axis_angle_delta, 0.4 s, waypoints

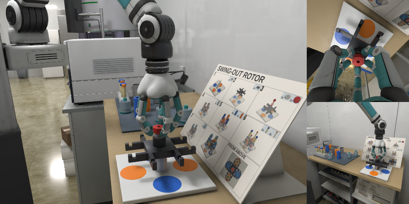R 257 -560 136, 0 0 -100, -74 -68 0, 41, tips 0 -29 147, 27 -9 147, 17 23 146, -17 23 147, -27 -9 146. Base. Camera -87 -1059 376, 53 80 -27, 83 -56 -3

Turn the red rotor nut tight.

position: -0.1 0.0 0.0; rotation: 0.00 0.00 1.00 48.2; gripper: 4.2; thumb: 0.0 0.0 -0.1; index: 0.1 0.1 0.0; middle: 0.0 0.0 0.0; ring: 0.0 0.0 0.0; little: -0.1 0.0 0.0
